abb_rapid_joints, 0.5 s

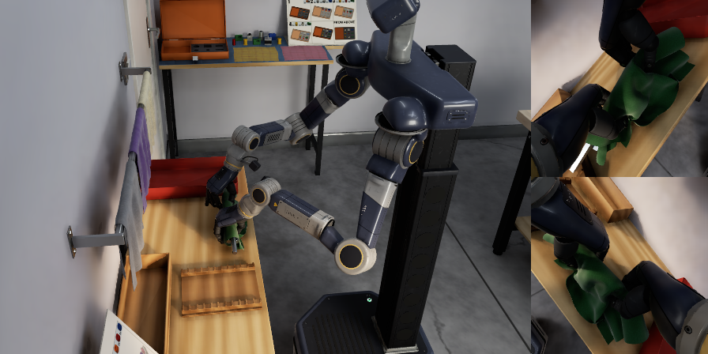R joints 32 41 -71 91 31 -73 23, 510 -56 51, -11 1 -99, 92 39 -10, 0, tips 19 33 122, 19 49 124, 5 42 123, -12 55 120, -27 88 110. L joints 39 34 -79 94 23 -63 22, 497 48 23, -1 -6 -100, -91 41 -2, 6, tips 20 -39 122, 20 -63 125, 4 -56 123, -12 -55 122, -28 -57 110. Torso joints 593. Base. Camera 557 1322 1057, -11 -83 -54, -99 12 1
T_ROB_R: MoveAbsJ [31.6,41.3,-70.7,91.0,30.9,-73.0,22.7], vmax, fine, tool0;
T_ROB_R: g_MoveTo 0.0;
T_ROB_R: Set_thumb [19.4,33.4,122.3];
T_ROB_R: Set_index [18.7,48.9,124.3];
T_ROB_R: Set_middle [4.7,41.5,122.7];
T_ROB_R: Set_ring [-11.8,55.3,119.9];
T_ROB_R: Set_little [-27.3,87.9,109.6];
T_ROB_L: MoveAbsJ [39.5,33.6,-78.7,94.1,22.7,-62.9,22.1], vmax, fine, tool0;
T_ROB_L: g_MoveTo 5.6;
T_ROB_L: Set_thumb [20.0,-39.3,121.6];
T_ROB_L: Set_index [20.2,-63.2,125.3];
T_ROB_L: Set_middle [3.8,-56.5,123.3];
T_ROB_L: Set_ring [-12.1,-54.7,121.6];
T_ROB_L: Set_little [-28.0,-57.2,109.6];
Set_torso [593.5];
Set_base [0.0,0.0,0.0];

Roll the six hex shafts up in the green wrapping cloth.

T_ROB_R: MoveAbsJ [32.6,41.7,-70.9,91.6,32.5,-72.7,22.3], vmax, fine, tool0;
T_ROB_R: g_MoveTo 0.4;
T_ROB_R: Set_thumb [18.4,55.4,113.3];
T_ROB_R: Set_index [19.5,34.4,117.8];
T_ROB_R: Set_middle [5.1,38.6,120.5];
T_ROB_R: Set_ring [-11.9,55.7,120.3];
T_ROB_R: Set_little [-27.0,88.5,109.5];
T_ROB_L: MoveAbsJ [37.7,37.6,-75.0,95.6,28.4,-67.1,21.6], vmax, fine, tool0;
T_ROB_L: g_MoveTo 0.0;
T_ROB_L: Set_thumb [19.2,-61.0,111.8];
T_ROB_L: Set_index [20.2,-43.2,119.3];
T_ROB_L: Set_middle [3.9,-51.4,121.8];
T_ROB_L: Set_ring [-12.1,-54.6,121.6];
T_ROB_L: Set_little [-27.0,-56.2,109.6];
Set_torso [594.8];
